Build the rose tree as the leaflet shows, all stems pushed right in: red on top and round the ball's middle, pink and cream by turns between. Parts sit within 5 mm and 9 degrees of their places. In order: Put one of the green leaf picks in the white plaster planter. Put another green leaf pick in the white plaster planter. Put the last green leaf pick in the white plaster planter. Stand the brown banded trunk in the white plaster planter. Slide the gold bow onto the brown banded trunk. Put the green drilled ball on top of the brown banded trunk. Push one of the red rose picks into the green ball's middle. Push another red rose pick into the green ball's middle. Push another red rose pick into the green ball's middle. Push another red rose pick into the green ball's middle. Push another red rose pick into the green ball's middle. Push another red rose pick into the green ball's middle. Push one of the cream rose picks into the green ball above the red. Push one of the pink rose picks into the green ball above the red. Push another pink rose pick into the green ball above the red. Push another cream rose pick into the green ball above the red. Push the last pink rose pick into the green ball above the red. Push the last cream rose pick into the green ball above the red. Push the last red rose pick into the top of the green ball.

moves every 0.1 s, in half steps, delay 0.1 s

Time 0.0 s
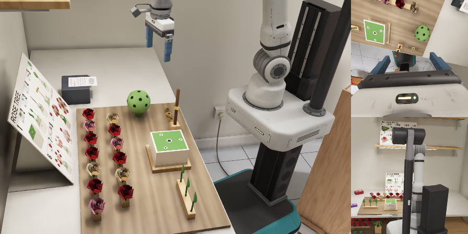C535 R498644538500600500447500585110e585560558

hold
B500500503
B500500511
B501500523
B502500539
R500500498 B502500553
R502500496 B502501568
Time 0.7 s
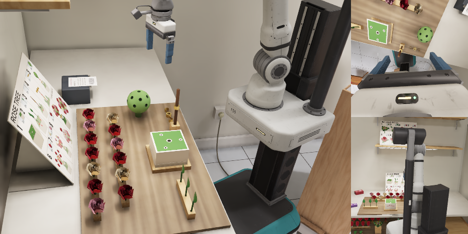C535 R499644531500600500442500582110e585560556

B503501581
B503502593
B504502604
R500500500 B505503612
R502500498500498500500 B506505616
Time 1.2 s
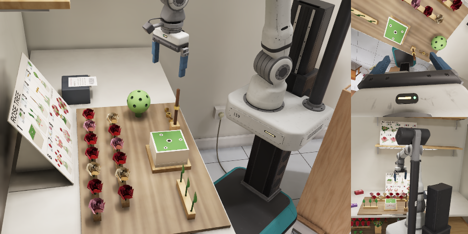C535 R511643505500600500425500566110e588560549

R501502492 B504504616
B502504619
B506510608
B504509601
B500506595
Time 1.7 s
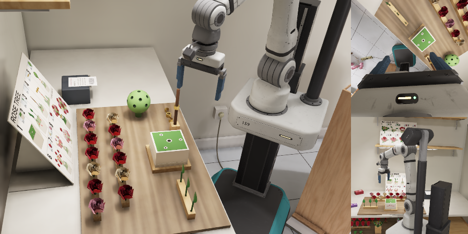C535 R532644474500600501409499542110e592560540

B502511584
B502513573
R501504494 B499510565
B500513555
R500500500500502500500 B501516536
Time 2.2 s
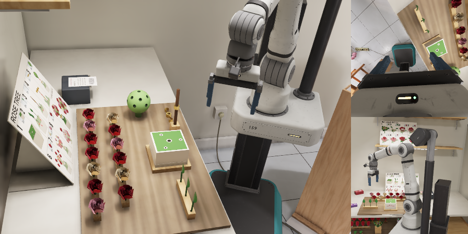C535 R552643459500600500402500520110e597560535

B499514523
R493498507
R496498504
hold
hold
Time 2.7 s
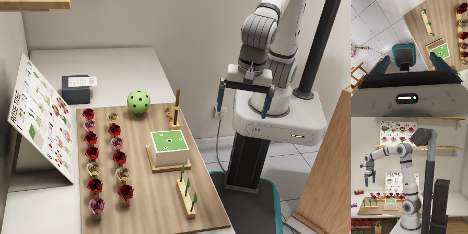C535 R557644455500600501401500516110e599560533

R498498502
hold
hold
hold
hold
hold
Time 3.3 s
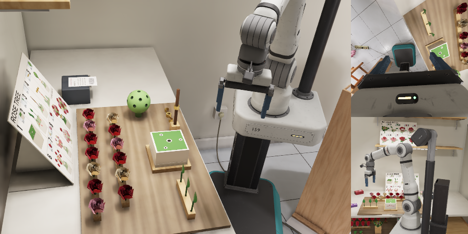C535 R557644455500600501401500516110e599560533

R500500500500504500500 B500500500
R498502500500510500500
R496504498500522500500
R492506503500530500500
R488510503500536500500
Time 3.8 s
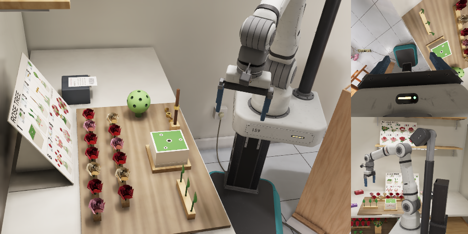C535 R556644454500600501404500526110e599560532

R484520500500540500460
R480526498500540500460
R478528503500540500460
R474534501500540500460
R472536499500540500460
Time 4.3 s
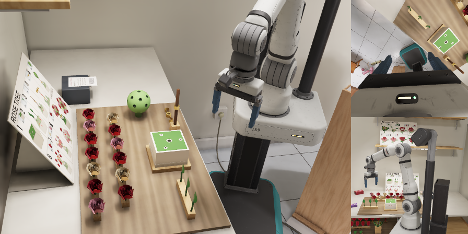C535 R552650455500600501418500557095e597560530

R470538500500540500460
R470538502500540500460
R470540502500542500461
R470540502500540502500
R470540502500540502500
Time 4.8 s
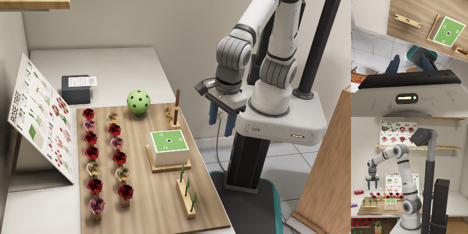C535 R544661455501600501446500584046e591563524

R470538502500540500500
R470536502500540500500
R472534501500540500500
R474532501500540502500
R476530501500540502500
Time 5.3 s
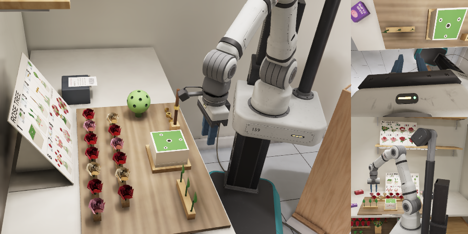C535 R537669455501600501475499597034e586565520

R478528501500540500500
R480526500498542500500
R480522500498542500500
R484520502500540500500
R486518500500540500500
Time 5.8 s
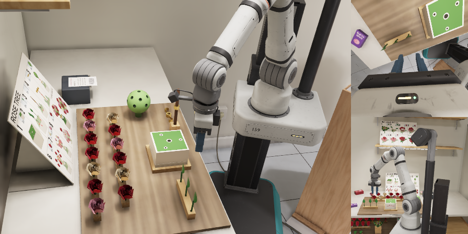C535 R532676456501600501514499599034e580568516

R486514500500540502500
R488512501500540502500
R490512501500540500500
R490510501500540500500
R492508501500540500500
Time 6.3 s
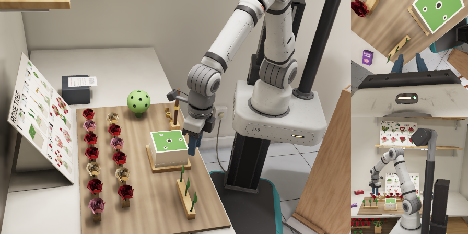C535 R529680456500600501548499588034e578570515

R494508501500540500500
R494510501498540500500
R492510499498540500500
R494512501500540500500
R494512501500540500500
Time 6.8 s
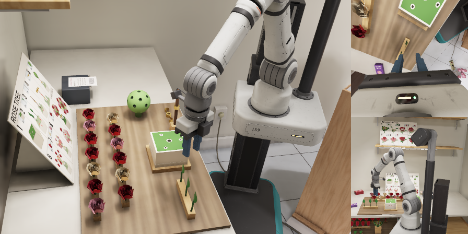C535 R527682456500600500573500568034e577571514

R492516501500540500500
R488518501500540500500
R486524502500540500500
R484536502500540500500
R486548502500538500500
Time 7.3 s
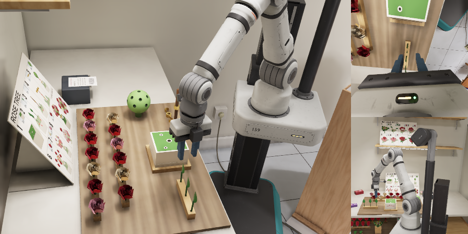C535 R524688456500600500593500536034e573573511

R488564499500526502500
R494574499500514502500
R498564500
R500544500
R500520500
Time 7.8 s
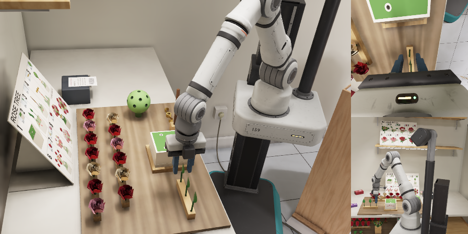C535 R522703456500600500597500523034e567580505

hold
hold
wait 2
R502496502
R502494502500500500467
hold
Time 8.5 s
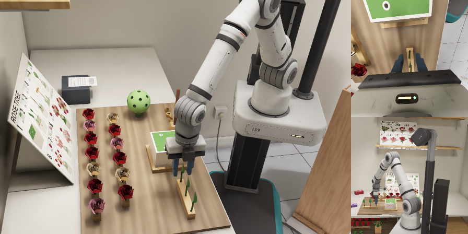C535 R523703456500600500597500524034e567580505

hold
hold
hold
hold
hold
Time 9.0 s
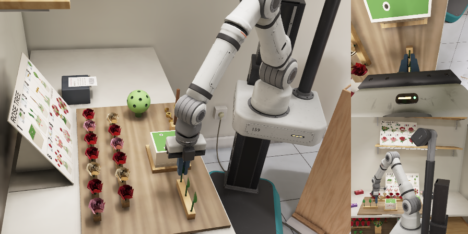C535 R523703456499600500597500524005e567580505

hold
R502498502
R502490502
R502480500
R502468500
R500460504
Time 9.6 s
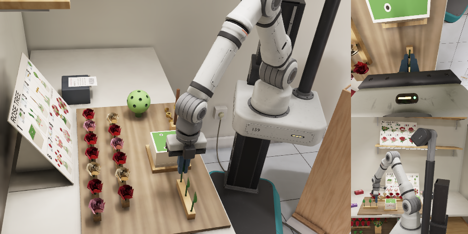C535 R523700456499600500597500524005e568578506

R494450519
R486440538498500502500
R475434559
R468434574
R465438583498500502500
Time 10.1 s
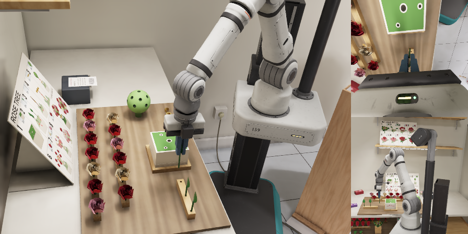C535 R519687464499600499597501524005e572572514

R462446587
R461456593
R459468595500500502500
R462486591498500502500
R467498582
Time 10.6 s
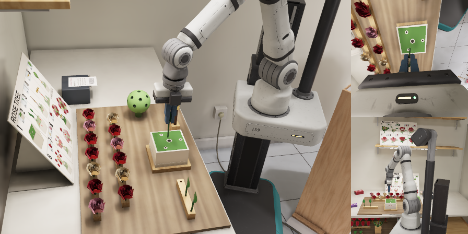C535 R510676487497600498597503524005e576566529

R475506561
R484510538500502502500
R494508517
hold
hold
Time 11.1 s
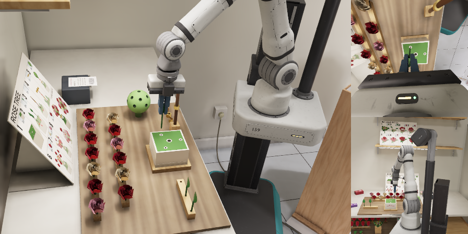C535 R505677498496600497597504523005e575565535

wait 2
R502516496
R503532494
R501538494
R500530498
R500534500
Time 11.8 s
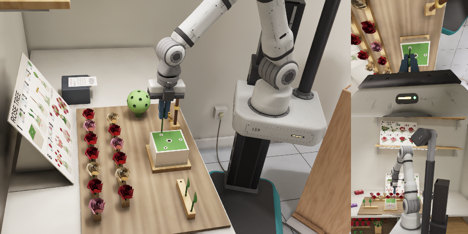C535 R506682497496600497597504523005e572566533

R500544500
R500552500
R500550500
R500540502
R500528500
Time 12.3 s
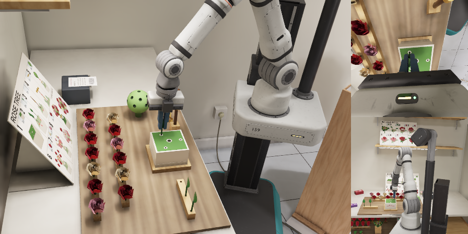C535 R506693497497600497597504523005e567570530

R500514500
hold
hold
R500508500500500500511
hold
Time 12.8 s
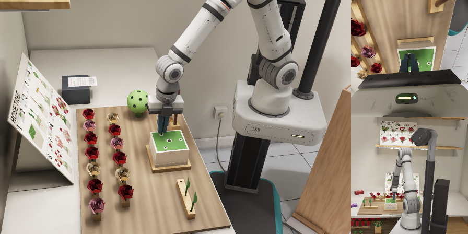C535 R506696497496600497597505523005e565571529

hold
hold
R502496500
R503490492
R505484477500500500512
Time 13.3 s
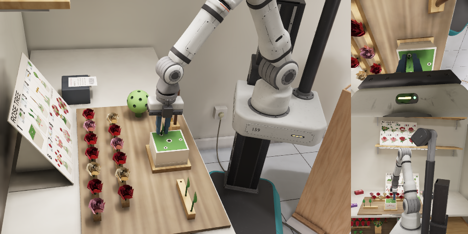C535 R506697497496600496597505523016e565571529

R512486446
R518492417500498498500
R526500396
R532504392500500498500
R542514394502500496500
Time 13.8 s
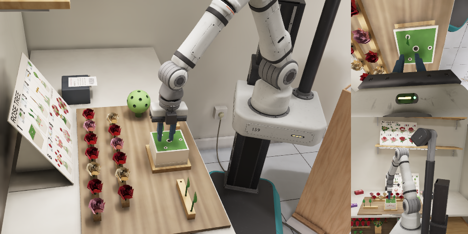C535 R509694482497600497597504523028e566572522

R549522400504500496500
R551528399504500496500
R546526398
R541524401500500498500
R536522409
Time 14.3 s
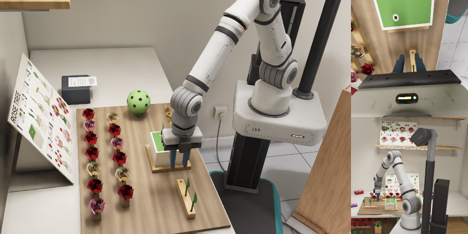C535 R520699456499600499597501523028e567578507

R526516432
R517510458500500500500
R508504481
hold
hold
